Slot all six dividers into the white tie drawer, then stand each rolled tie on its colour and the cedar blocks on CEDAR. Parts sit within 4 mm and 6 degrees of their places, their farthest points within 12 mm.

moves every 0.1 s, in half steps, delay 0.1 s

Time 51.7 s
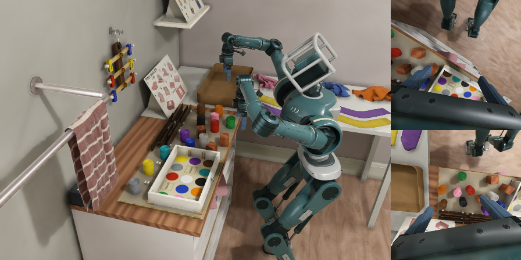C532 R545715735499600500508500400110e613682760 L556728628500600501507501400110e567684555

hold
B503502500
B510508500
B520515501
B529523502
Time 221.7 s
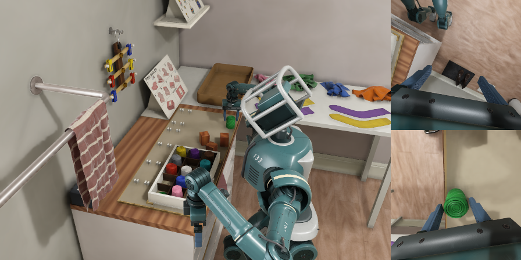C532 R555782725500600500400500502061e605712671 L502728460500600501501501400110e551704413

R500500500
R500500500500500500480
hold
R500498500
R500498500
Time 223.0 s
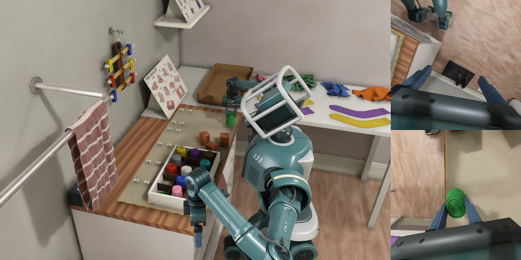C532 R553771721500600500400500499039e607709670 L502727460500600501501501400110e551704413

R447456412500490500500
R442470407500490500500
R442478405500490500500
R442482403498490500500
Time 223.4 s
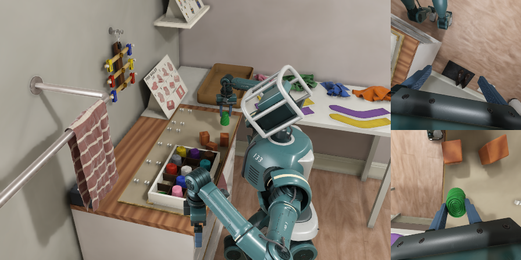C532 R541763703500600501400500492039e608708669 L502728460500600501501501400110e551703413

R442484403498492500500e474504511
R440486403498492500500e464508515
R440488403500492500500e455510518
R442488403500492500500e447510520
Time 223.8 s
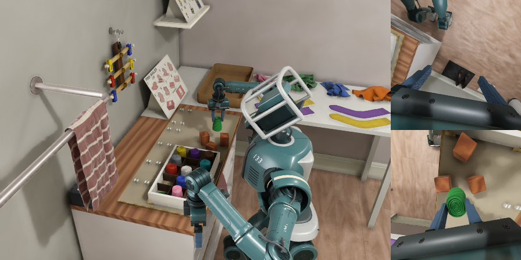C532 R529760683500600501401500486039e601709672 L502728460500600501501501400110e551704413

R442492403500492500500
R440494403498492500500
R440494403498492500500
R442494403498492500500
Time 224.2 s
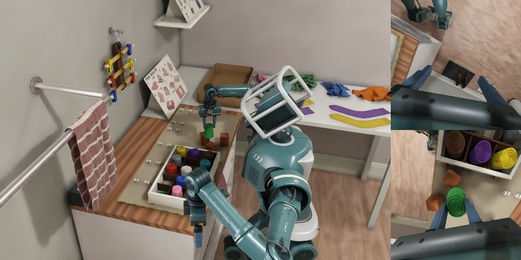C532 R516758662500600500402500480039e587711676 L502728460500600501501501400110e551704413

R442496403500492500500
R442496403500492500500
R440498403500492500500
R440498403498492500500
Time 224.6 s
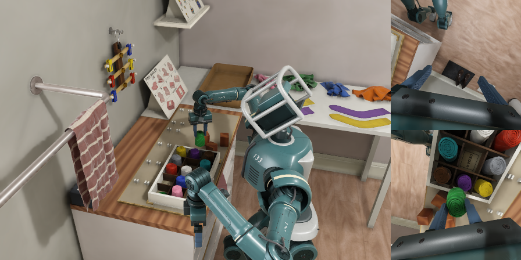C532 R503757641500600501403501474039e564716676 L502728460500600501501501400110e551704413

R442500403498492500500e387514474
R442500403500492502500
R440500403500492502500
R442504403500492500500
